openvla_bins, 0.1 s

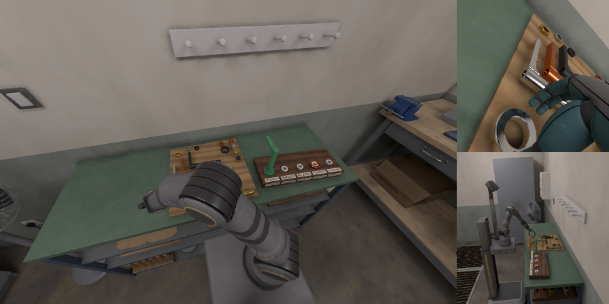R -240 205 696, 0 68 73, 2 -73 68, 63, tips 13 2 104, 18 77 106, 3 77 105. Base. Camera 688, 0 -68 -73

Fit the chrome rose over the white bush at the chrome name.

128 130 130 128 128 128 167 128 129 128 128 127 128 128 127 128 128 128 128
